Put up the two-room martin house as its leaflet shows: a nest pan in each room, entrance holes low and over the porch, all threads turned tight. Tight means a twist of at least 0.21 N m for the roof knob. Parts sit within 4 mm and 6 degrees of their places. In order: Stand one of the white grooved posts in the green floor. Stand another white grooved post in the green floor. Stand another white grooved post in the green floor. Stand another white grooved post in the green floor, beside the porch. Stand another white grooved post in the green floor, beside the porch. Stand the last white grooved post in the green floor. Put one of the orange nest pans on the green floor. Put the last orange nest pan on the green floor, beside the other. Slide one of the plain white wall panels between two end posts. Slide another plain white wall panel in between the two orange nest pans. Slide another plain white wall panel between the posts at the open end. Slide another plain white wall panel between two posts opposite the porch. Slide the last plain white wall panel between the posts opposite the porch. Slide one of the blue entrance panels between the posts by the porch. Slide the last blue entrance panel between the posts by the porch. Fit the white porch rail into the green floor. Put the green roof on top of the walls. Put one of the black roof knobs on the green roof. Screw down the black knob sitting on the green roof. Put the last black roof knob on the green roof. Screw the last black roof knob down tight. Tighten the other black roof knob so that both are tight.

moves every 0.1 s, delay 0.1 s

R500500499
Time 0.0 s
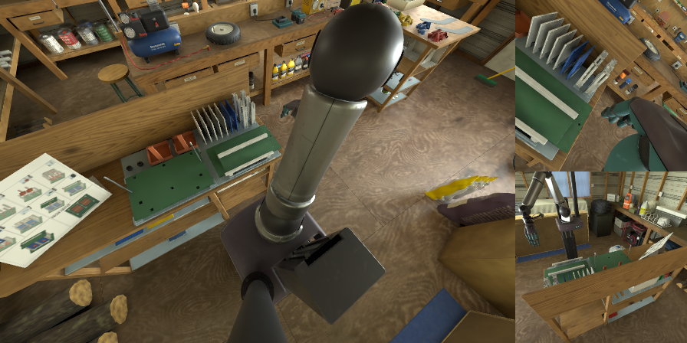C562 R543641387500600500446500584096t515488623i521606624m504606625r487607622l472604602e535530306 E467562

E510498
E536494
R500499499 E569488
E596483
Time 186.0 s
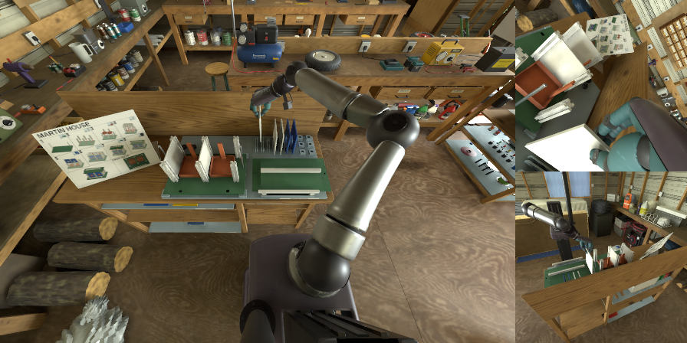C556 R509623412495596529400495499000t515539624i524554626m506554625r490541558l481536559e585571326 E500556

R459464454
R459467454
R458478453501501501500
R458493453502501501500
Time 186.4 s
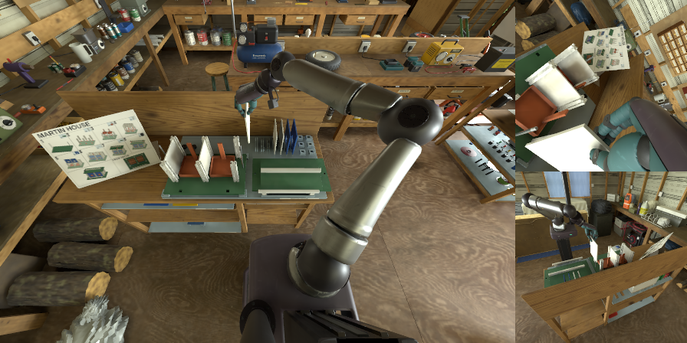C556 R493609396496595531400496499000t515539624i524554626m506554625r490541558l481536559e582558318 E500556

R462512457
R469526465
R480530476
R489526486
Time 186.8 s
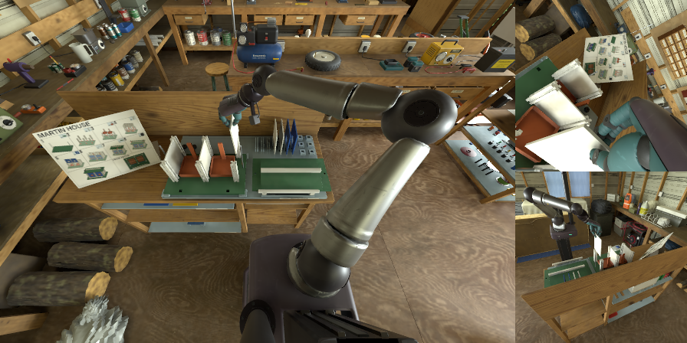C556 R480614382496595532400495500000t515539624i524554626m506554625r490541558l481536559e577550313 E500556

R496516493
hold
hold
hold
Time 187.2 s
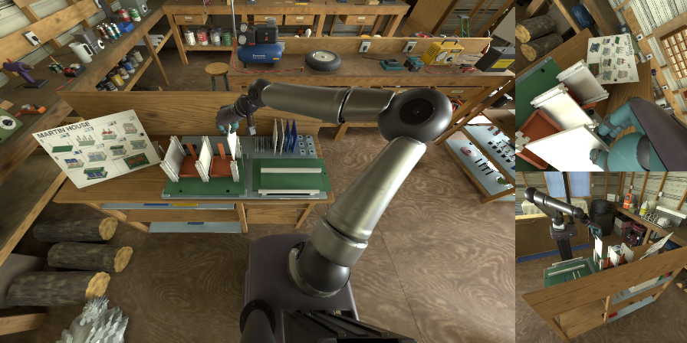C556 R478619380495595532400495500000t515539624i524554626m506554625r490541558l481536559e576550313 E500556

hold
R501499499501500500500
R500501499
R498505500
R498508500500500500500
R498508500
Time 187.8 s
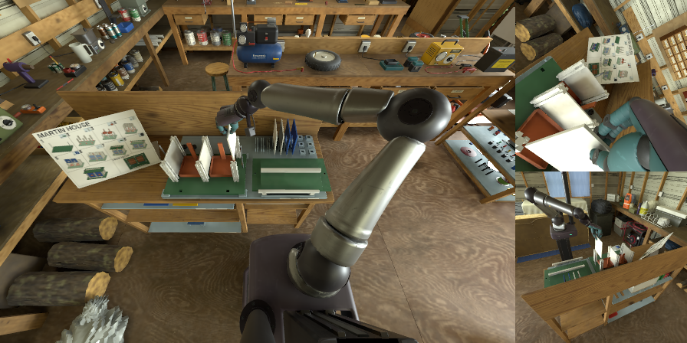C556 R478620380495594533400495500000t515539624i524554626m506554625r490541558l481536559e576550314 E500556

R500506499
R501504496
R501504496499500500500
R501505499498500500500
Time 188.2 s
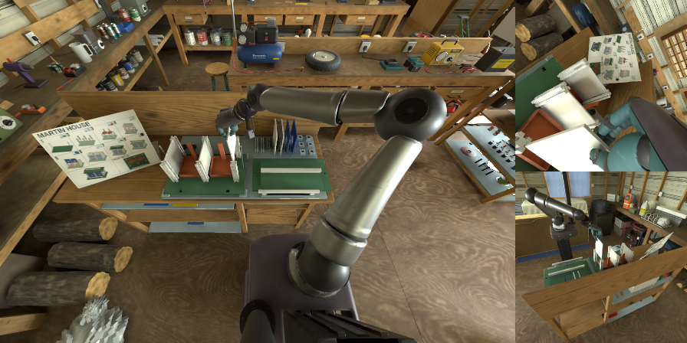C556 R477623380495594532400495500000t515539624i524554626m506554625r490541558l481536559e575551315 E500556

R501506503496500500500
R502508506496500501500
R503507505496500501500
hold
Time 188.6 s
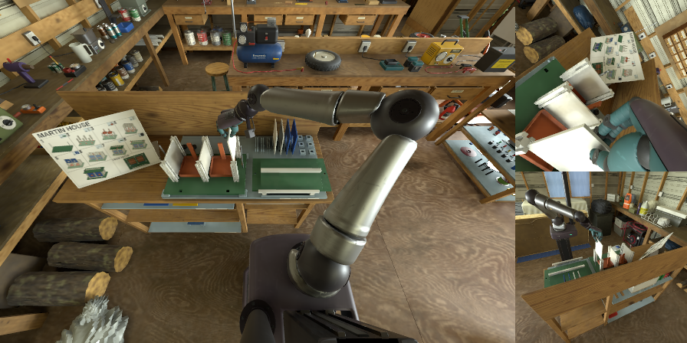C556 R477625381495596528400495500000t515539624i524554626m506554625r490541558l481536559e575553317 E500556

hold
hold
R502511499500501502500
R504524499500501504500e511516510
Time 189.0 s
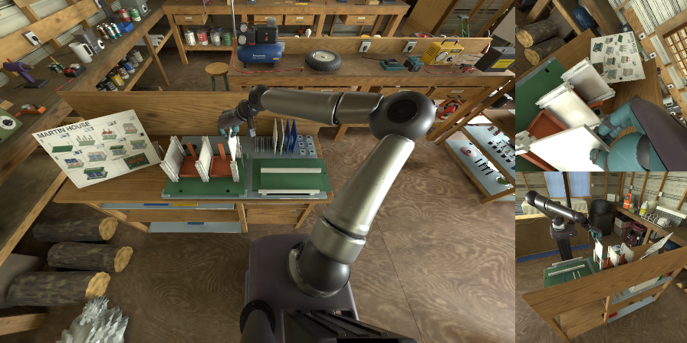C556 R478626381494596527400494501000t515539624i524554626m506554625r490541558l481536559e576555318 E500556

R505540499
R503548500
R502554499
R500554498
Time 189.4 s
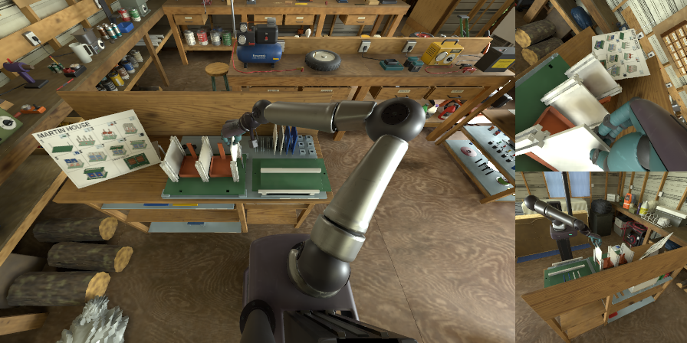C556 R479638382492596527400491501000t515539624i524554626m506554625r490541558l481536559e578560322 E500556

R501546498
R501535498
R501525499
R501518499
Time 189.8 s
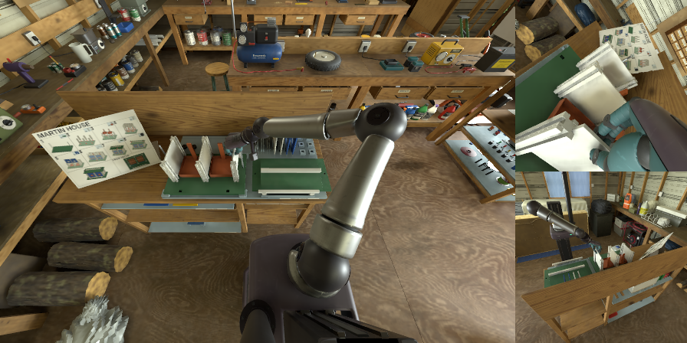C556 R479655382491596527400491501000t515539624i524554626m506554625r490541558l481536559e578567328 E500556

R500511499
hold
hold
hold
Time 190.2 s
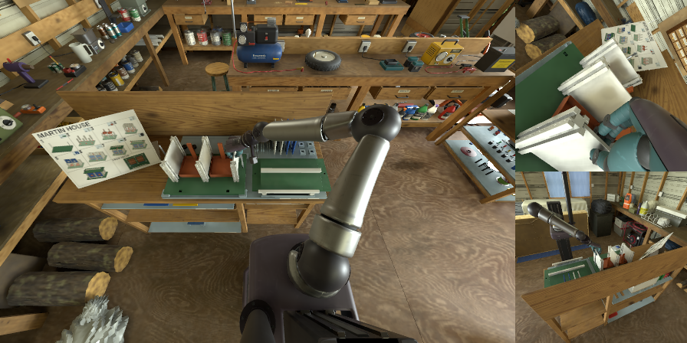C556 R478660382491596527400491501000t515539624i524554626m506554625r490541558l481536559e577570330 E500556

Rt502520491i497489495m499490495l500499501
Rt501507498i499496499m500497499l500500501
Rt500499500i500501500m500501500l500501500
Rt500497500i500503500m500503500l500501499
R501500499t500496500i500505500m500505500
Rt501494500i500509500m500507500r500499503l500501500
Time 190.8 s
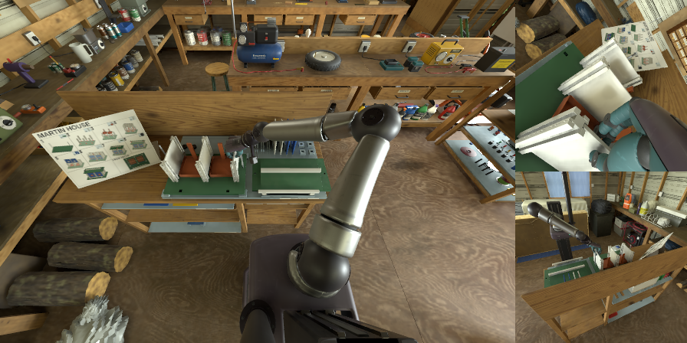C556 R479660382491596527400491501005t514536624i524556626m506557625r490541558l480536559e577570330 E500556

Rt501496500i500506499m501504500r500498503
Ri500502499r500499506l500501500
R501497499l500501500
R501488499l500501500
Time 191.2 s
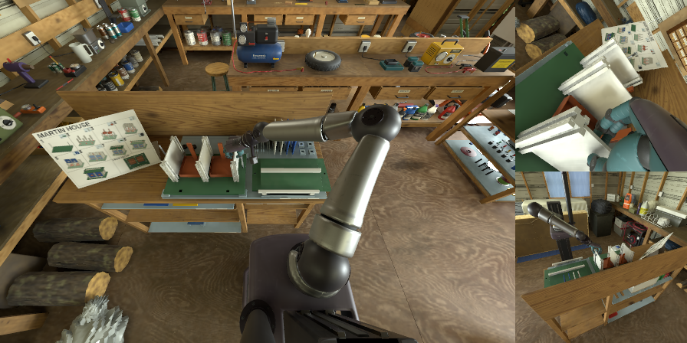C556 R479660382491596527400491501015t515532624i524562625m507562625r491540563l479537559e577570330 E500556

R501476499r500500502l500501500
R501464499l500501500
R501457499
R501455499
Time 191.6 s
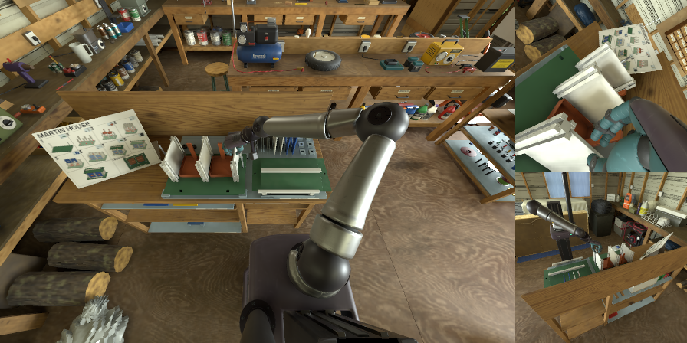C556 R479652382491596527400491501015t515531624i524562625m507562625r491540565l479538559e578567328 E500556

R500459499
R500472499
hold
hold
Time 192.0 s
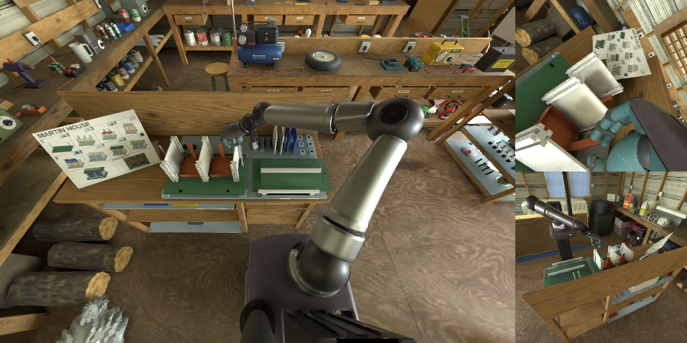C556 R479640382491596527400491501015t515531624i524562625m507562625r491540566l479539559e578561323 E500556

R501498499
hold
B501501500
B507507500
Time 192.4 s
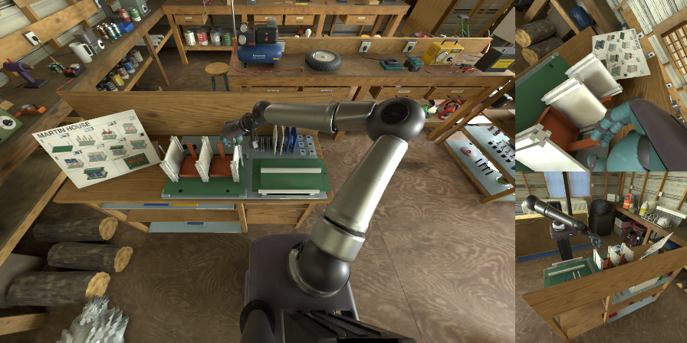C556 R479639382491596527400491501015t515531624i524562625m507562625r491540566l479539559e578561322 E500556

R500500499 B517518499
B527529499
R496502501500500500500 B532534499
B530532500
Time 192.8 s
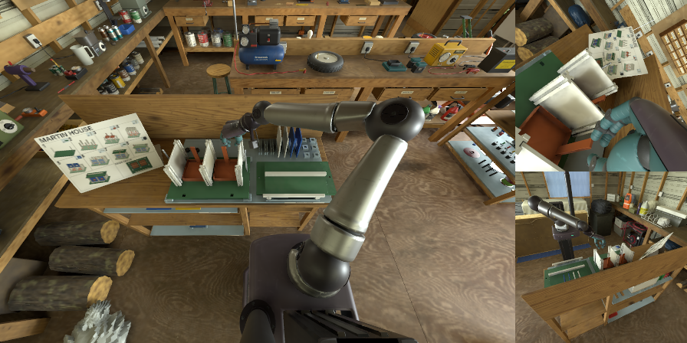C556 R478639382491596527400490501015t515531624i524562625m507562625r491540566l479539559e580561321 E500556

B521523500
B509510500
hold
hold
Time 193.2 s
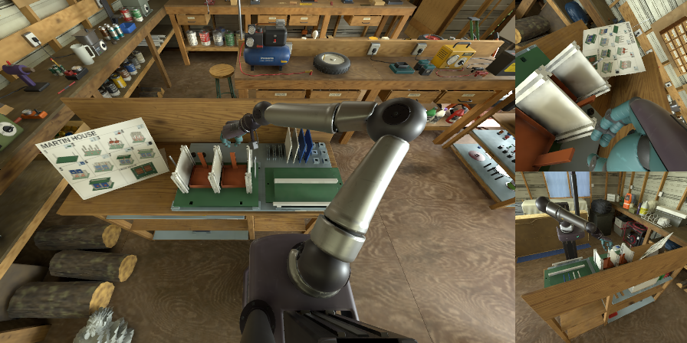C556 R479639381492596527400491501015t515531624i524562625m507562625r491540566l479539559e580560321 E500556

hold
R498501502
hold
hold
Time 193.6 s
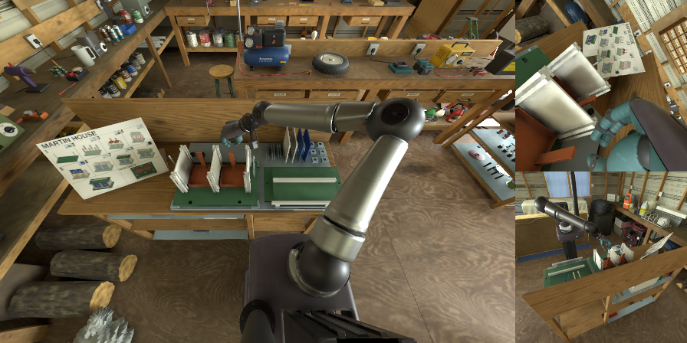C556 R479639382491596527400490501015t515531624i524562625m507562625r491540566l479539559e579561322 E500556

hold
R512500505
R524501513
R539503523500500499500
R549504530
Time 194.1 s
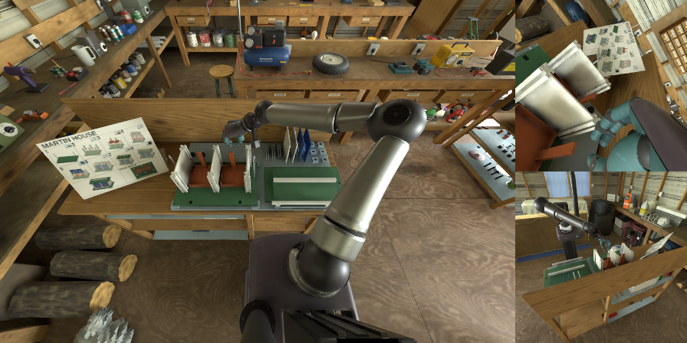C556 R482639383491596527400491501015t515531624i524562625m507562625r491540566l479539559e581562322 E500556

R556505533500499499500
R558506534
R558506534500499499500
R557507534
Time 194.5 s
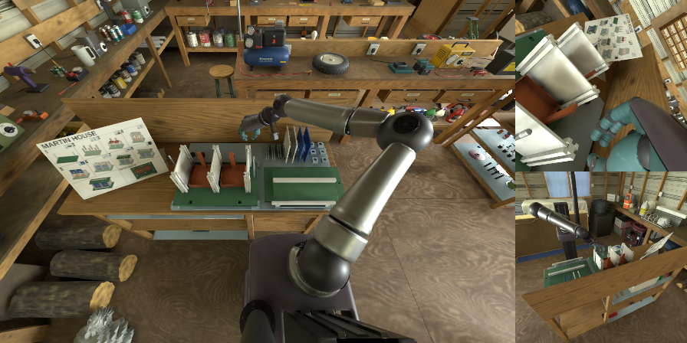C556 R499641394492596527400492501015t515531624i524562625m507562625r491540566l479539559e590570322 E500556

R557509534
R557510534500500499500
R557511534499500498500
R557512534
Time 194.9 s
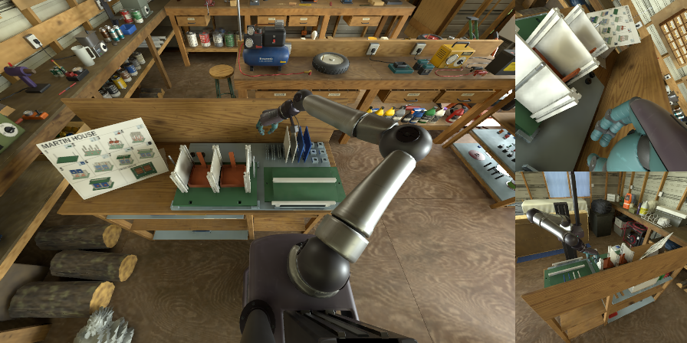C556 R519644407492596527400492500015t515531624i524562625m507562625r491540566l479539559e597579323 E500556

R556513534500499498500
R554514532
R544520526
R531526518500500499500e498528511
